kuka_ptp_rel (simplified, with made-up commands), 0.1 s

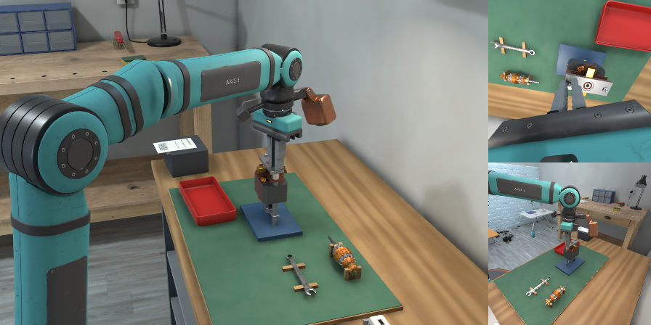R joints -39 4 92 0 84 13, 557 401 189, 0 0 -100, -44 90 0, 9. Camera 218 -686 728, 21 88 -43, 97 -24 -1

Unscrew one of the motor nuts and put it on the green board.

PTP_REL {A1 0.00, A2 -0.03, A3 0.03, A4 0.03, A5 -0.10, A6 -11.93}
GRIP(0.2)
